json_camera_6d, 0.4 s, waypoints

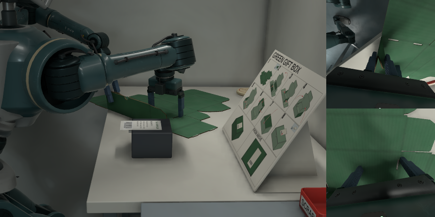R 11 7 1527, 4 92 39, 86 17 -48, 107. L -175 -38 1542, 26 96 14, 73 -28 62, 24. Base. Camera 487, 2 -95 -30
{"right": {"position": [0.011, 0.007, 1.527], "rotation": [0.508, -0.357, 0.784, 0.860, 0.169, -0.481], "gripper": 0.107}, "left": {"position": [-0.175, -0.038, 1.542], "rotation": [-0.636, 0.059, 0.769, 0.728, -0.284, 0.624], "gripper": 0.024}, "base": [0.000, 0.000, 0.000]}

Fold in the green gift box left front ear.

{"right": {"position": [0.011, 0.023, 1.530], "rotation": [0.507, -0.349, 0.788, 0.861, 0.165, -0.481], "gripper": 0.108}, "left": {"position": [-0.186, -0.041, 1.566], "rotation": [-0.638, 0.057, 0.768, 0.729, -0.279, 0.625], "gripper": 0.056}, "base": [0.000, 0.000, 0.000]}
